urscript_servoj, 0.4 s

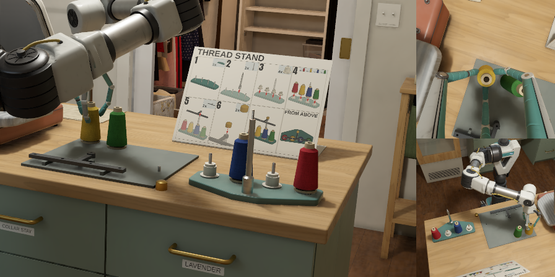R joints 118 28 -109 89 -81 70 -18, 629 -21 991, 29 9 -95, -20 -97 -16, 40, tips 0 -25 199, 23 15 199, -23 13 199. Torso joints 296. Base. Camera -1027 -906 1414, 92 30 -25, 32 -94 6
servoj([2.0594, 0.4918, -1.9042, 1.5578, -1.4223, 1.2131, -0.3117])
rq_move(196)
set_thumb([0.000, -0.025, 0.199])
set_index([0.023, 0.015, 0.199])
set_middle([-0.023, 0.013, 0.199])
set_torso([0.296])
set_base([0.000, 0.000, 0.0000])

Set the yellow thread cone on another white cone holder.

servoj([2.1752, 0.4773, -1.8537, 1.4766, -1.3047, 1.3397, -0.3883])
rq_move(218)
set_thumb([0.000, -0.014, 0.197])
set_index([0.009, 0.005, 0.195])
set_middle([-0.008, 0.006, 0.195])
